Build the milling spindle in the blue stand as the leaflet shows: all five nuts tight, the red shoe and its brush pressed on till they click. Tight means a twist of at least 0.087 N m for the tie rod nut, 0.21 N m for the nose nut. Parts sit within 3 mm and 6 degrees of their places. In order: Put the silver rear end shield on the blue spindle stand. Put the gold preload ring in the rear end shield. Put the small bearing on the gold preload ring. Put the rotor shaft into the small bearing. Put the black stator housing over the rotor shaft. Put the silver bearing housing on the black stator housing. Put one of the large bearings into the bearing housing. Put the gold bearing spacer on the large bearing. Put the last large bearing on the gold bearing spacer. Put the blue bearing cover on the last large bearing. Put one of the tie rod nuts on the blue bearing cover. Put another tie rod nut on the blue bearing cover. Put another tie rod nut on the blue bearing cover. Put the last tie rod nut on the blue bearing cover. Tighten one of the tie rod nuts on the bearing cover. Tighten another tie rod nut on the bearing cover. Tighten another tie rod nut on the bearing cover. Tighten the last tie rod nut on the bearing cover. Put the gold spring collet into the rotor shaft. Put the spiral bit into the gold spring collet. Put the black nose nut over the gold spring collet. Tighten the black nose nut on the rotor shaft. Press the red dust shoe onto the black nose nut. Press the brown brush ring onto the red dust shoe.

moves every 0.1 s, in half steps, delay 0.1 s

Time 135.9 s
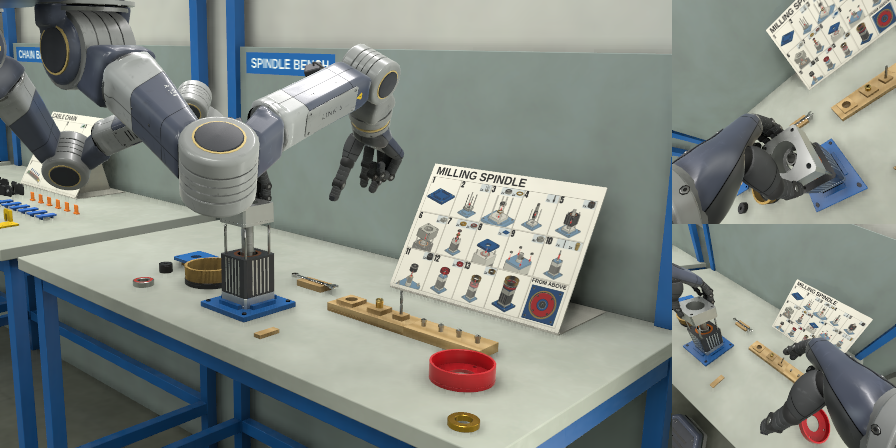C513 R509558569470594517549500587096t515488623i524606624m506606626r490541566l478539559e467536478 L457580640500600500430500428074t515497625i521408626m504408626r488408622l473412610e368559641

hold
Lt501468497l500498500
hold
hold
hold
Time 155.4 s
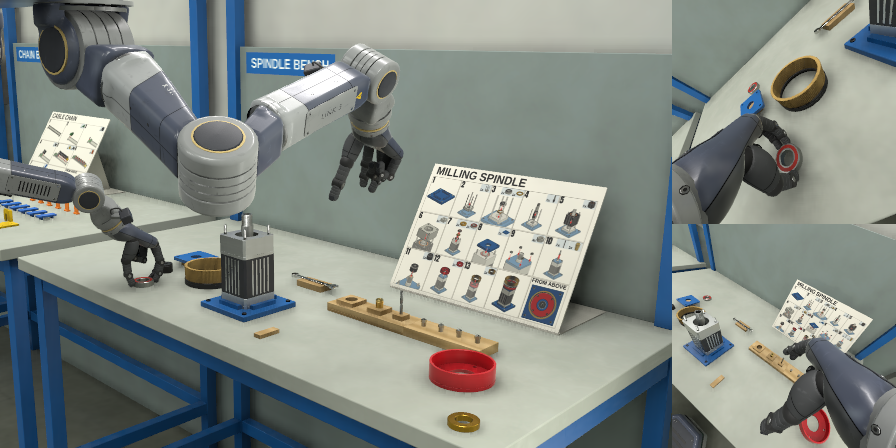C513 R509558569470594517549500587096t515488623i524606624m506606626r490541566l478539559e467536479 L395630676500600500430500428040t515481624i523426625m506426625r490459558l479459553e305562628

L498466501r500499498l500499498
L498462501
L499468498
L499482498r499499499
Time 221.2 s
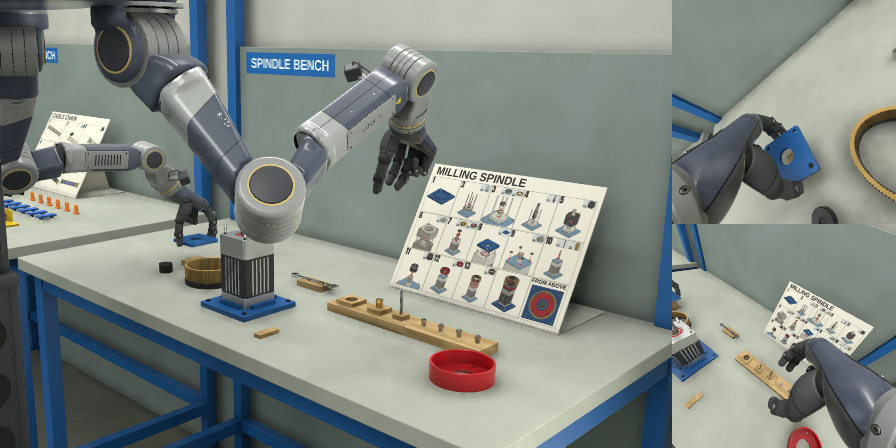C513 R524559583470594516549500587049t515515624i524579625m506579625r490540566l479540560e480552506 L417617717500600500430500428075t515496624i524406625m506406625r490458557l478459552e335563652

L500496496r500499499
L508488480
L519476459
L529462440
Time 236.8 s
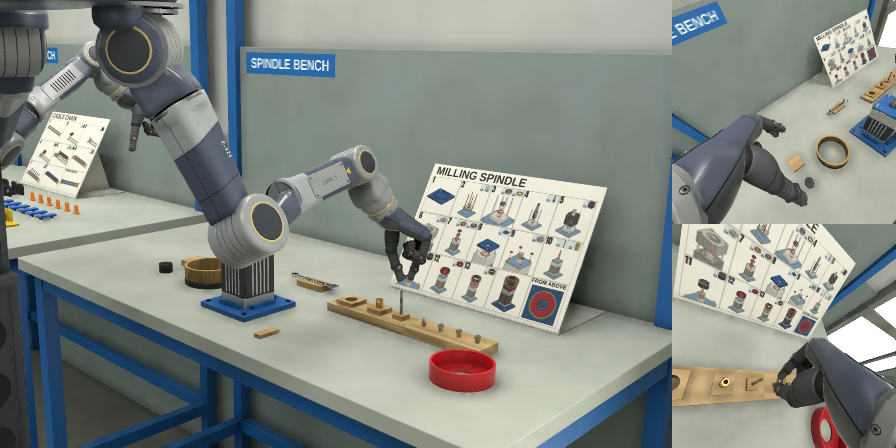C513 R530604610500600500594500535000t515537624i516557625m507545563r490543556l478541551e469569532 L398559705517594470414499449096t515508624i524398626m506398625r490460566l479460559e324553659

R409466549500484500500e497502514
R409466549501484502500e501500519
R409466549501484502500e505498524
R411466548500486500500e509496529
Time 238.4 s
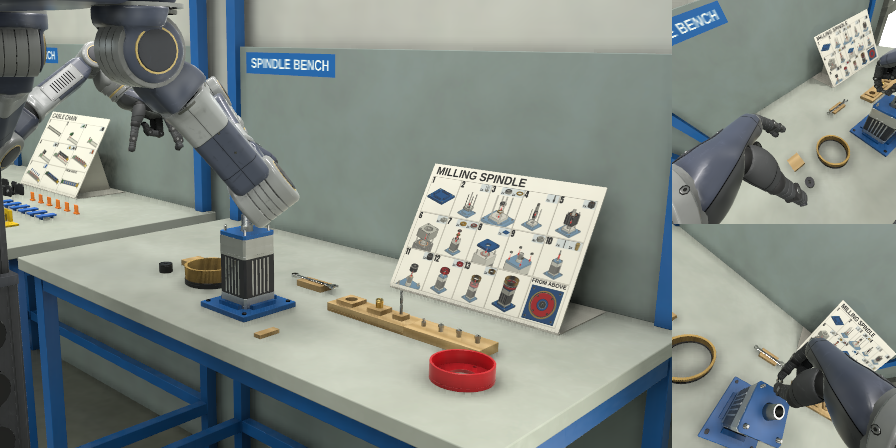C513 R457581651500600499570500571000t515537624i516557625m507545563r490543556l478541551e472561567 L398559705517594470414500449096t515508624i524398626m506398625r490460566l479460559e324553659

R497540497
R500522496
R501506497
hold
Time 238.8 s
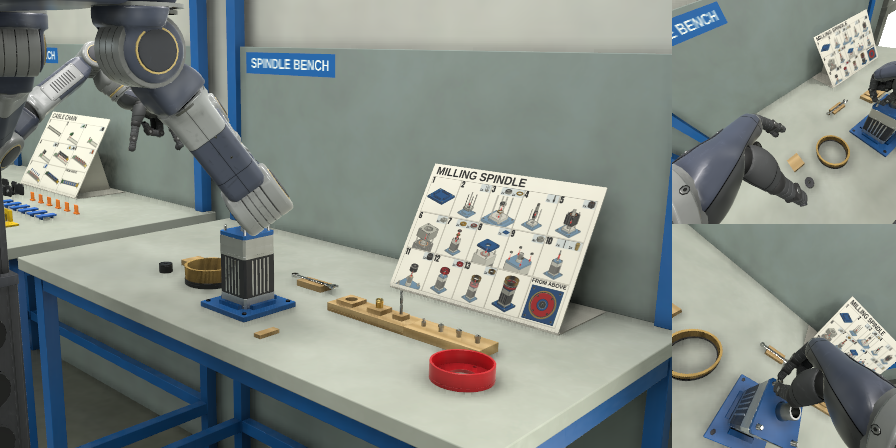C513 R457587651500600500570500571000t515537624i516557625m507545563r490543556l478541551e470563565 L398559705517594470414500449096t515508624i524398626m506398625r490460566l479460559e324553659

hold
hold
hold
R500498496
R502498495
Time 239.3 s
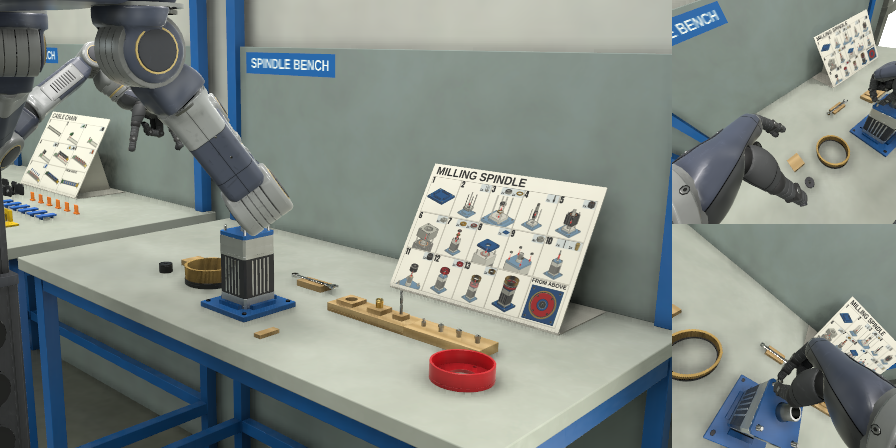C513 R457587651500600500570500571000t515537624i516557625m507545563r490543556l478541551e470563565 L398559705517594470414500449096t515508624i524398626m506398625r490460566l479460559e324553659

hold
hold
Rt503511497i501490497
hold
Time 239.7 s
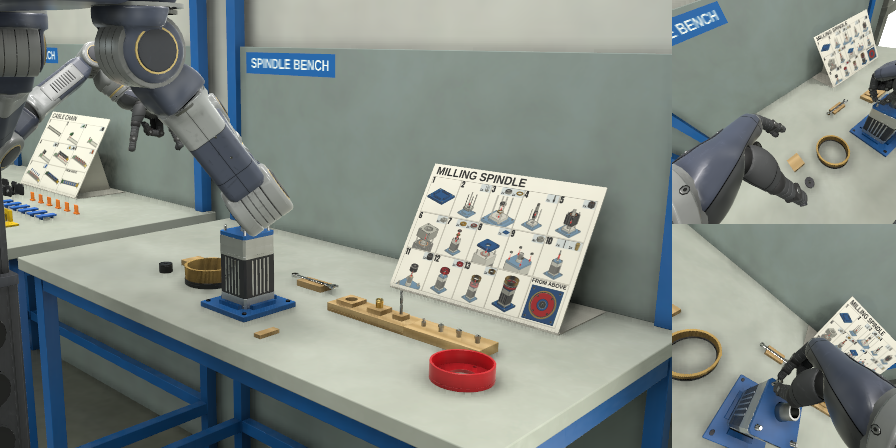C513 R457587651500600500570500571000t515537624i516557626m507545563r490543556l478541551e470563564 L398559705517594470414500449096t515508624i524398626m506398625r490460566l479460559e324553659

R499500496502500499500
R498500494506500498500
R497504493506500498500
R500508494
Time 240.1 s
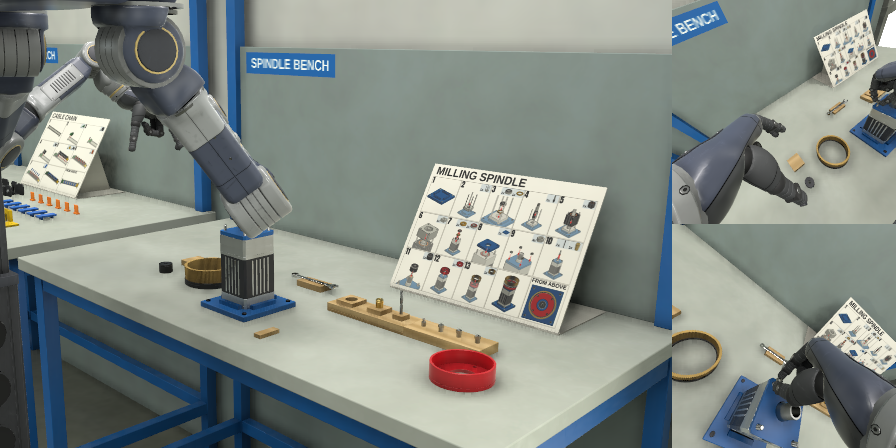C513 R457587651501600502570498571000t517538625i516558626m507545563r490543556l478541551e469564563 L398559705517594470414500449096t515508624i524398626m506398625r490460566l479460559e324553659

R500510496t500510496i502488496
R499512498
R499508498
hold
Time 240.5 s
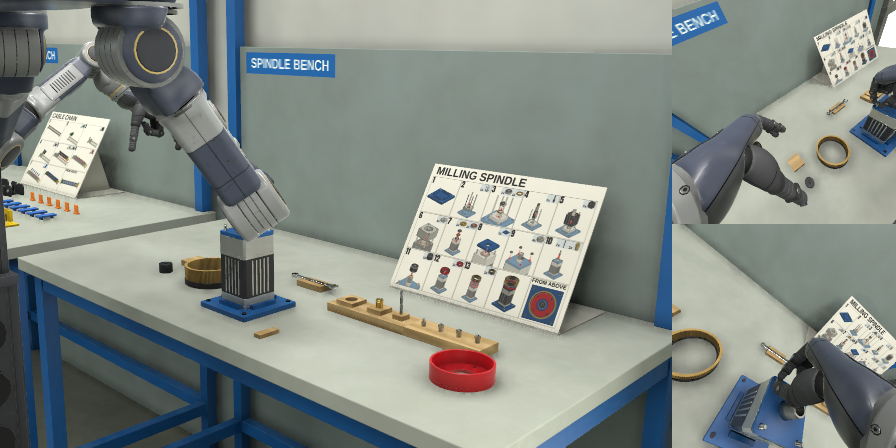C513 R457590651501600503570498571000t516538624i516558626m507545563r490543556l478541551e469565562 L398559705517594470414500449096t515508624i524398626m506398625r490460566l479460559e324553659

hold
Rt500508498i502491497
R501500497t500503499i501497499
Rt500499500i500501500
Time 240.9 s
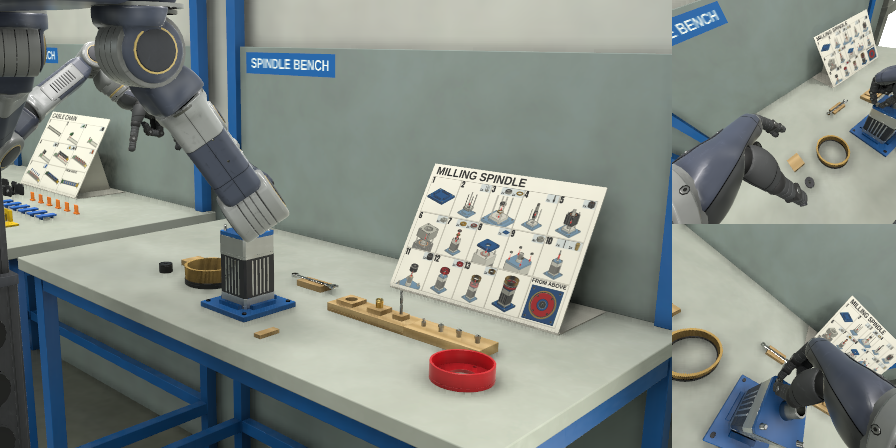C513 R457590651501600503570498571000t516537624i516558626m507545563r490543556l478541551e469565562 L398559705517594470414500449096t515508624i524398626m506398625r490460566l479460559e324553659

Rt500498500i499502500
Rt500497500i499503500
Rt500495500i499504500
Rt499491500i499506499m500499505r500498504l500500503
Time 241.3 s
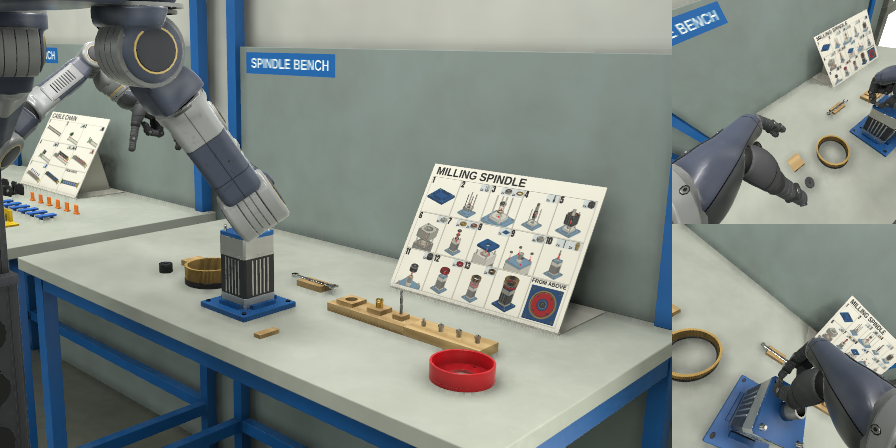C513 R457590651501600503570498571003t516535624i515561626m507545563r490543556l478541551e469565562 L398559705517594470414500449096t515508624i524398626m506398625r490460566l479460559e324553659

Rt499490500m500499504r500499504l500499503
Rt499491500m500499508r500498507l501498506
Rt499493500i500501500m500500505
Rr500500504l500500503
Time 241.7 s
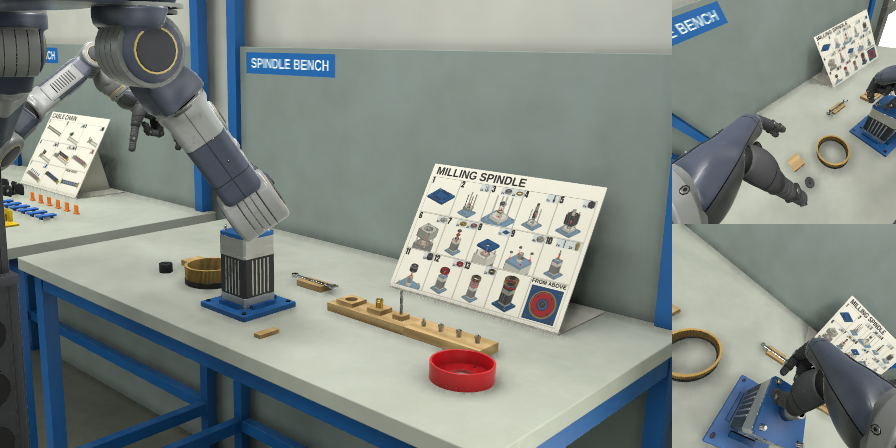C513 R457590651501600502570498571014t515526624i515566625m507543570r490541563l479539557e469565562 L398559705517594470414500449096t515508624i524398626m506398625r490460566l479460559e324553659

Rt499497501m500500502r500500502l500500502
Rt499499501i500499500m499500502r500500502l500500502
hold
Rt499500501m500500502r500500502
R499496496t500501500m500500502
R500476496
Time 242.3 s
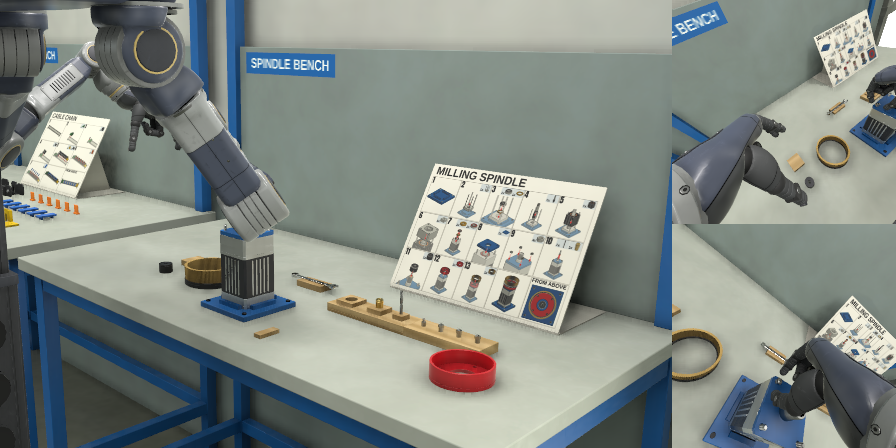C513 R457590651501600502570498571015t515525625i515566625m506543573r490541566l478539559e469565562 L398559705517594470414500449096t515508624i524398626m506398625r490460566l479460559e324553659

R503448497t500502500
R510428492t500502500e524472523
R523426483t500502500
R551464466
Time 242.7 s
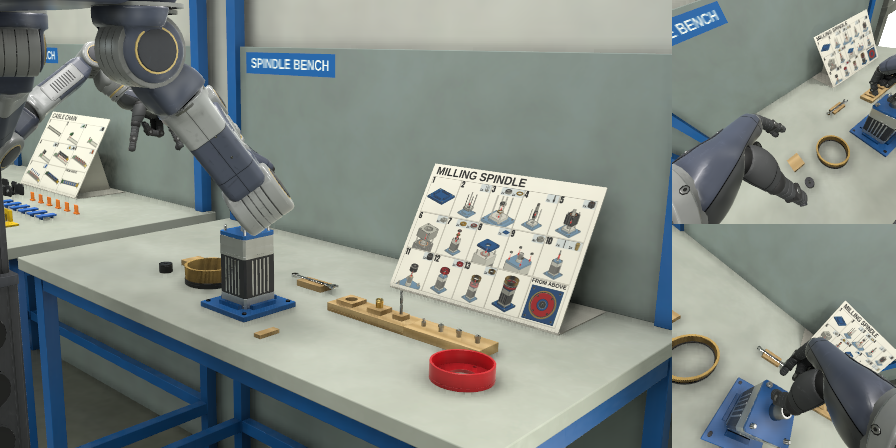C513 R459578650501600503570497571013t515527625i515566625m506543574r490541566l478539559e473560565 L398559705517594470414500449096t515508624i524398626m506398625r490460566l479460559e324553659

R574508453
R585530447e504524419
R587534446e498522420
R585534447e490520427
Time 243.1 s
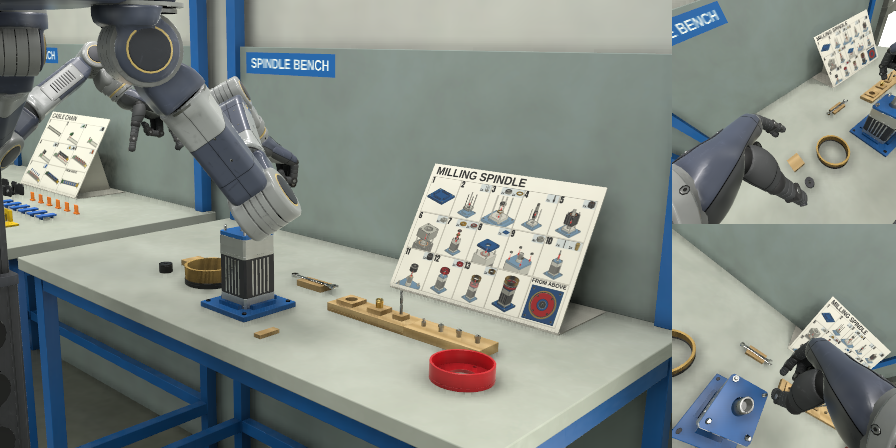C513 R475579640501600503570498571012t515528625i515566625m506543574r490541566l478539559e474565549 L398559705517594470414500449096t515508624i524398626m506398625r490460566l479460559e324553659

R583534448498498501500
R583534448
R585534447
R585534447e485506454
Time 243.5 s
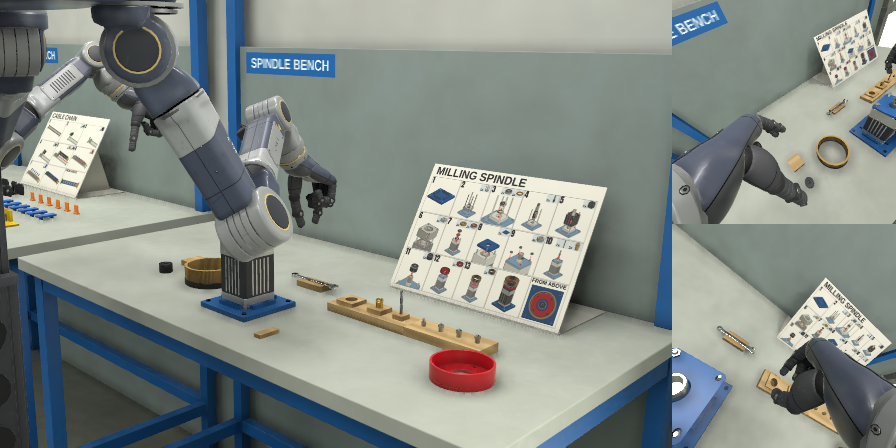C513 R491586631500600502569499572012t515528625i515566625m506543574r490541566l478539559e471568539 L398559705517594470414500449096t515508624i524398626m506398625r490460566l479460559e324553659

R585534447e492502460
R583534448e496498465
R583534448
R585534449497500499500
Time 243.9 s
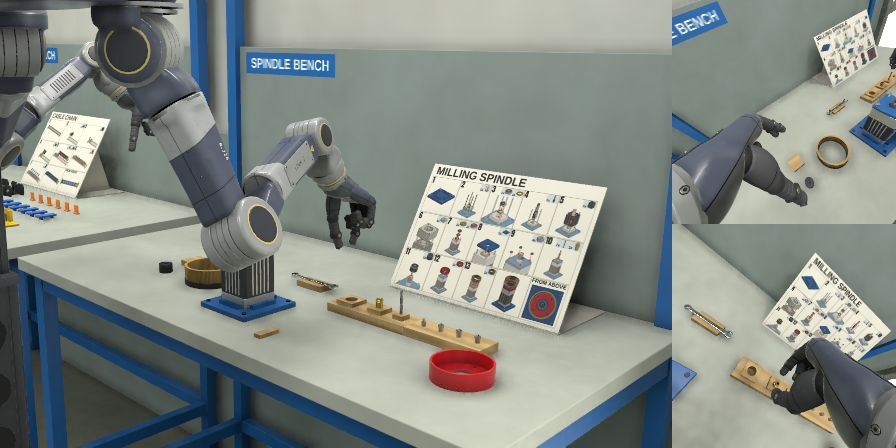C513 R509594620500600502569499572012t515528625i515566625m506543574r490541566l478539559e468569529 L398559705517594470414500449096t515508624i524398626m506398625r490460566l479460559e324553659

R585532449
R583532448
R583534448
R583534448e526480484
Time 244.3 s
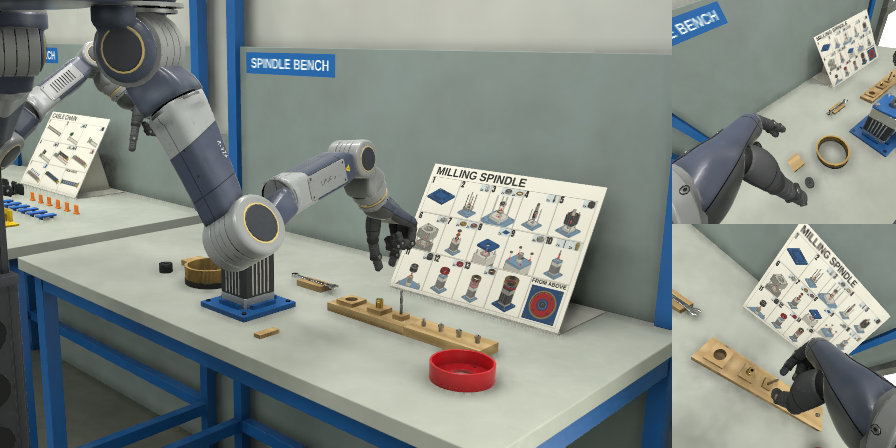C513 R530603607500600500569500572012t515528625i515566625m506543574r490541566l478539559e470566524 L398559705517594470414500449096t515508624i524398626m506398625r490460566l479460559e324553659

R581534448
R578536452
R566538460500500500500
R538540475
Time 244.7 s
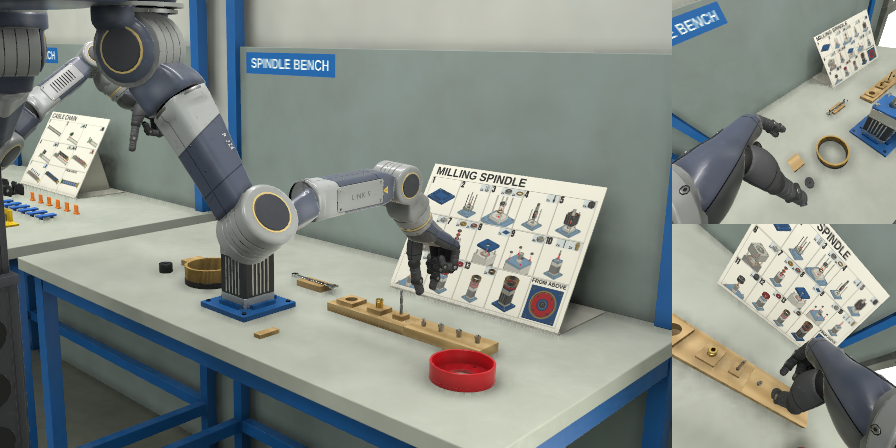C513 R546610598500600500569500572012t515528625i515566625m506543574r490541566l478539559e475563522 L398559705517594470414500449096t515508624i524398626m506398625r490460566l479460559e324553659

R513538489
R499524498
R497508499
hold
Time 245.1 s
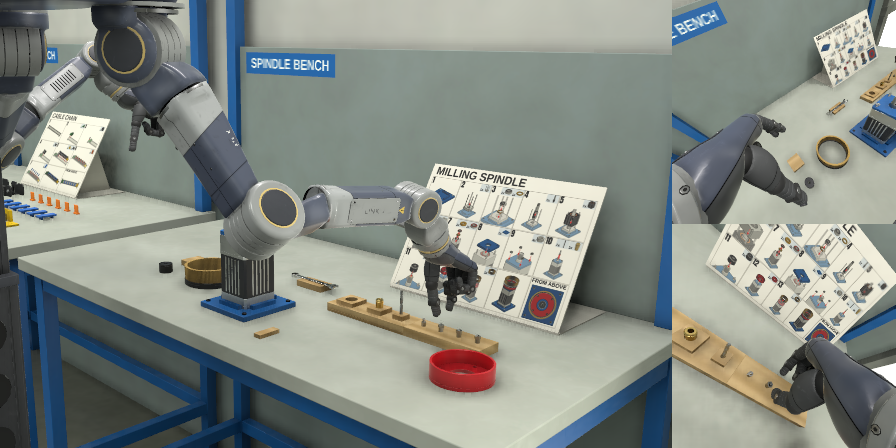C513 R551617595500600500569500572012t515528625i515566625m506543574r490541566l478539559e476562523 L398559705517594470414499449096t515508624i524398626m506398625r490460566l479460559e324553659

hold
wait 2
R498498501
R496498501
hold
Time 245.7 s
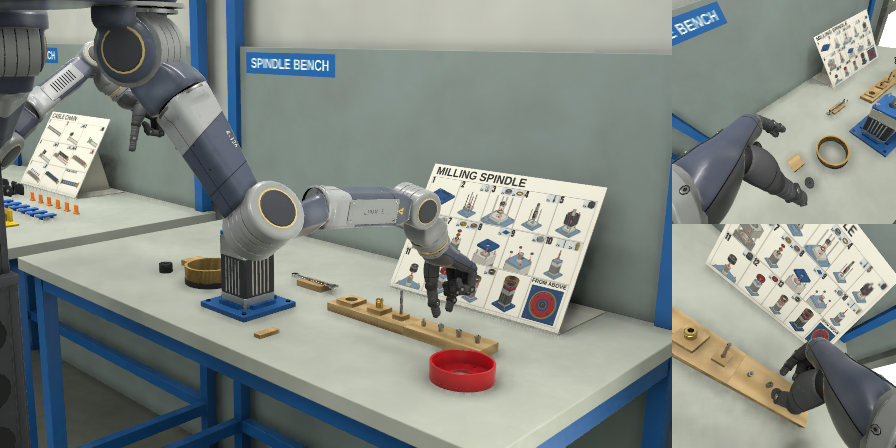C513 R551618595500600500569500572012t515528625i515566625m506543574r490541566l478539559e476562523 L398559705517594470414499449096t515508624i524398626m506398625r490460566l479460559e324553659

hold
hold
R499500498500492500500
R499502498500484500500
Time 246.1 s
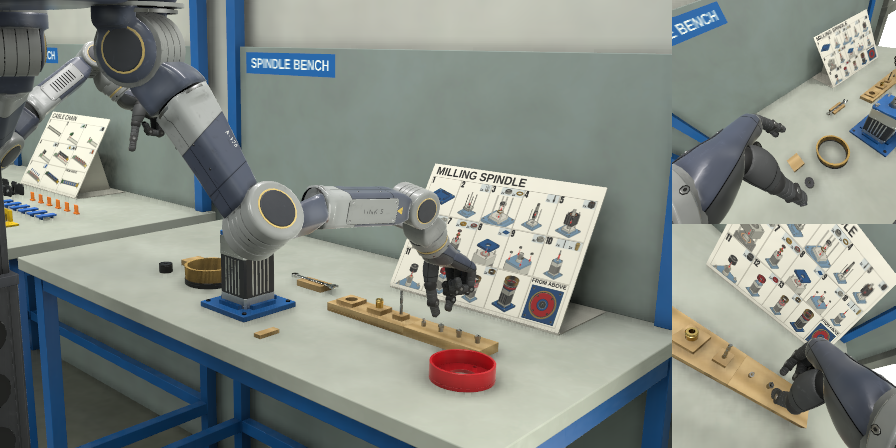C513 R551618595500600500569500573012t515528625i515566625m506543574r490541566l478539559e476562523 L398559705517594470414500449096t515508624i524398626m506398625r490460566l479460559e324553659

R499502498500476500500
R497502499500470500500
R497504499500468500500
R499504498500468500500
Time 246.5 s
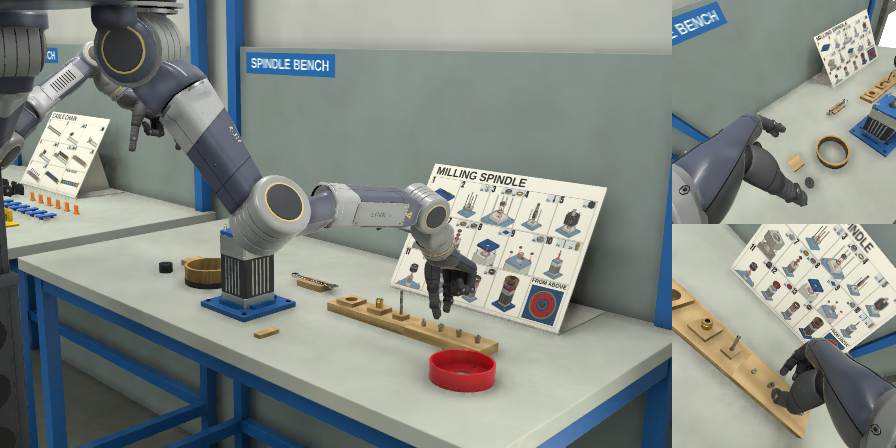C513 R551619595500600499551500586012t515528625i515566625m506543574r490541566l478539559e479560524 L398559705517594470414500449096t515508624i524398626m506398625r490460566l479460559e324553659

R499504498500466500500e524480508
R499504496500466500500
R499510496500472500500
R497518499502480499500
